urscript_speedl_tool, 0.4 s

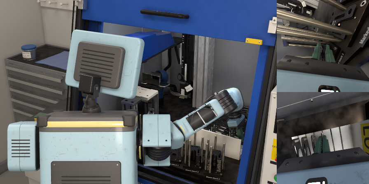R 488 1030 1704, 29 94 -19, -54 0 -84, 3. L -91 1025 1749, 41 30 86, -9 95 -29, 16. Base. Camera 1083, -1 41 91, 100 2 0

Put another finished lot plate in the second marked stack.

speedl(in_tool([0.028, 0.000, -0.083, 0.00, 0.00, 0.00]), a=5) # right
rq_move(254) # right
speedl(in_tool([0.032, 0.007, -0.023, 0.00, 0.00, 0.00]), a=5) # left
rq_move(217) # left
set_base([0.000, 0.000, 0.000])
